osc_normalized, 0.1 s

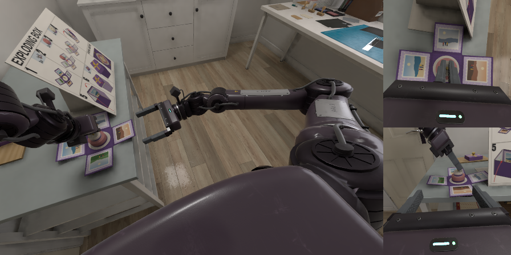R 447 -16 57, 8 99 -14, 100 -8 0, 110. L 508 146 59, 54 -4 -84, -8 -100 0, 4. Base. Camera 119 -34 455, 51 -27 -82, -46 -89 0

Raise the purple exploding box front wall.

[0.000, 0.000, 0.000, 0.000, 0.000, 0.000, -1.00, -0.021, 0.011, 0.012, 0.001, 0.003, -0.001, 1.00, 0.000, 0.000, 0.000]
